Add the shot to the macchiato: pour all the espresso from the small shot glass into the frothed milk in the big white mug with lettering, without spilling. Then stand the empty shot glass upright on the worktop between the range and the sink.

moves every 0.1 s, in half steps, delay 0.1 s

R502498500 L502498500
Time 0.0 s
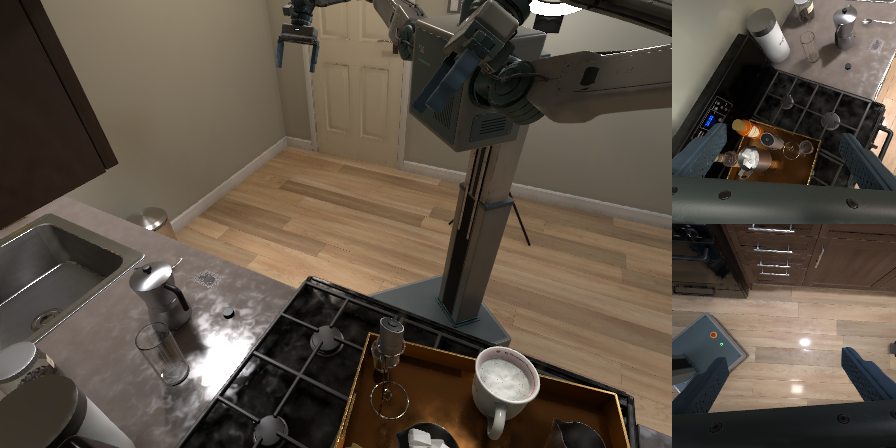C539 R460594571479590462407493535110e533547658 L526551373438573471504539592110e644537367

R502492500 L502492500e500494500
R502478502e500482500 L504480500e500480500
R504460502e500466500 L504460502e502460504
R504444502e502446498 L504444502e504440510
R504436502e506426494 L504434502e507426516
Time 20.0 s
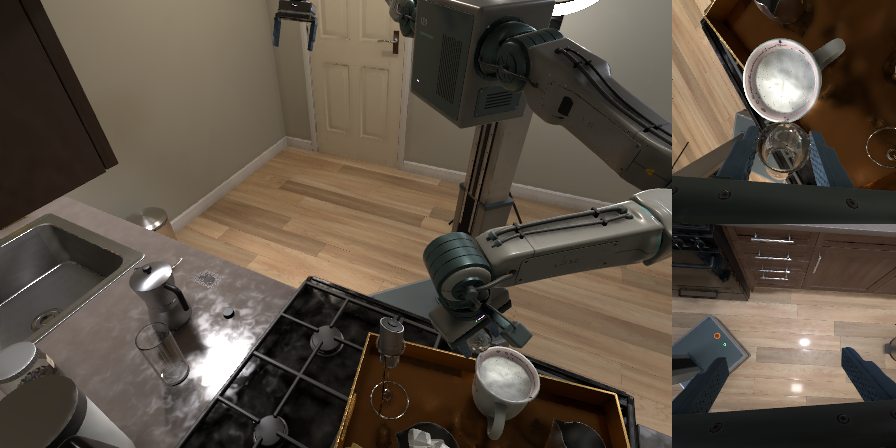C539 R460577571479590462407493535110e533531658 L551638339534594504415532459048e622579352

L441486530451544522500
L435490537457548526500
L426496539465552529500
L414502540471556531500
L399510538475558531500
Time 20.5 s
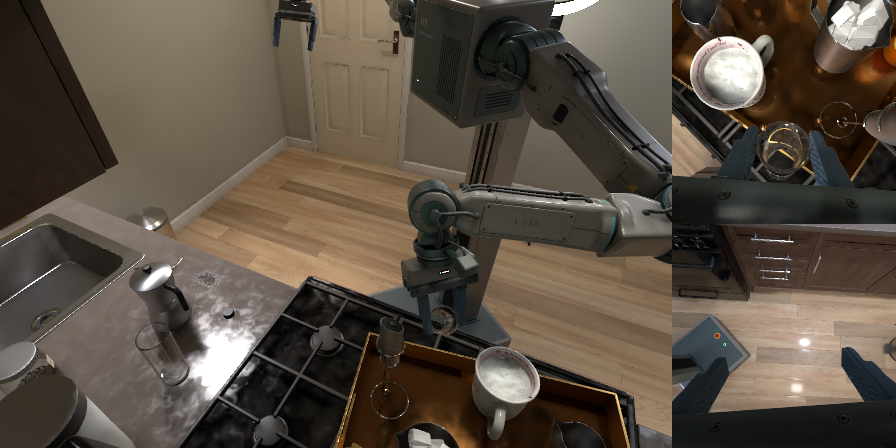C539 R460577571479590462407493535110e533531658 L537636346510593464401505484048e621590355

L385518537477558531500
L369528533477554531500
L357536532477550529500
L351542532477544525500
L353546534479538521500
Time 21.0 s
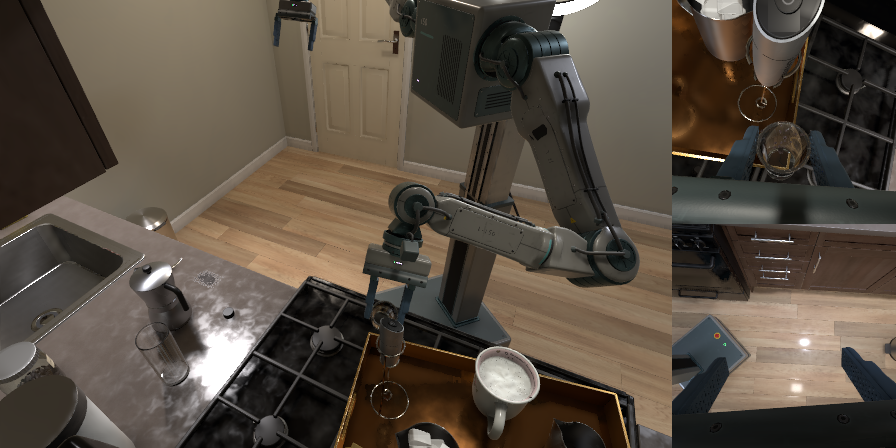C539 R460577571479590462407493535110e533531658 L510642354472583452405483526048e612623371

L358548540481532517500
L362548548481530513500
L364546560482528509500
L369544567482526505500
L373542577482524503500
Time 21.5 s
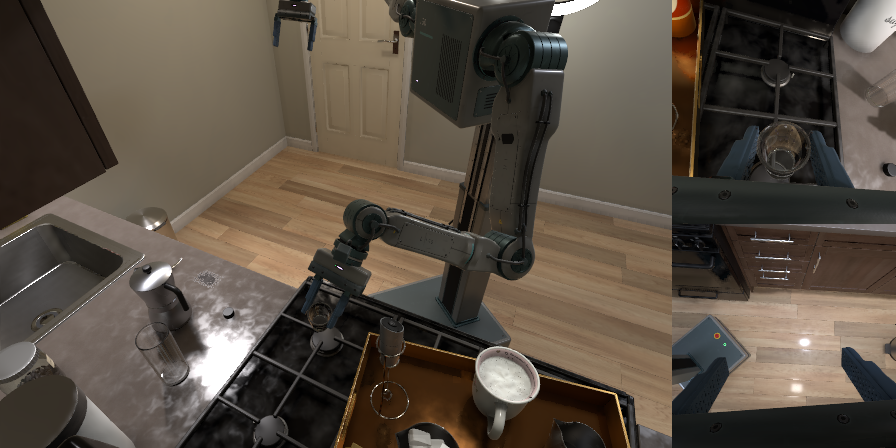C539 R460577571479590462407493535110e533531658 L476653365452572450417480552048e583652408

L377538585482524501500
L380534593482526499500
L384532599484526497500
L390530605484528497500
L396530608484526499500
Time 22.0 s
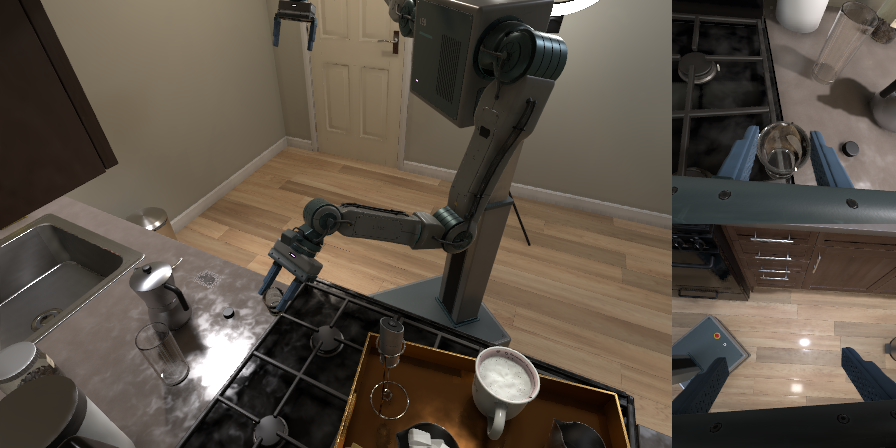C539 R460577571479590462407493535110e533531658 L452660383444566450426488567048e566656432

L404530608484526499500
L414532604486524499500
L430536593488522498500
L445542578492518500500
L464544556494514500500
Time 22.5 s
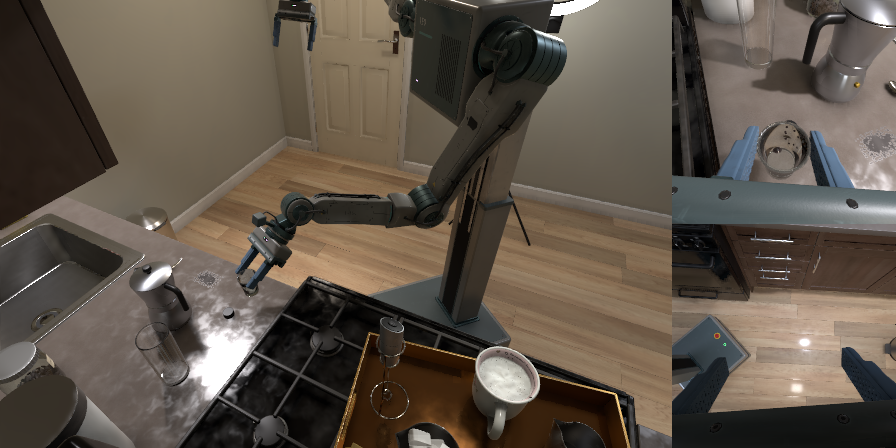C539 R460577571479590462407494535110e533531658 L431668407436561454440498580048e553652455

L479544537496510500500
L493536520
L500526510
hold
L504504500
